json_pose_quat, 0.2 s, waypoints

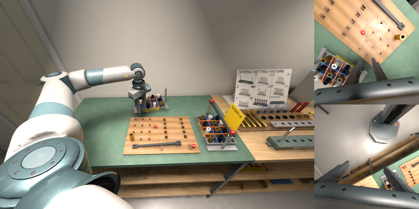R 443 -275 329, 0 0 -100, 0 100 0, 128. L 509 470 107, 1 1 -100, -100 4 -1, 38. Base. Head 37 39. Camera 123 52 601, 62 47 -63, 60 -80 0
{"right": {"position": [0.443, -0.275, 0.329], "rotation": [0.001, 0.000, -1.000, 0.000], "gripper": 0.128}, "left": {"position": [0.509, 0.470, 0.107], "rotation": [0.007, -0.692, 0.722, 0.002], "gripper": 0.038}, "base": [0.000, 0.000, 0.000], "head": [0.644, 0.679]}

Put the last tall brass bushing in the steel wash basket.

{"right": {"position": [0.444, -0.275, 0.329]}, "left": {"position": [0.442, 0.444, 0.102], "rotation": [0.001, -0.692, 0.722, 0.003]}, "base": [0.000, 0.000, 0.001]}
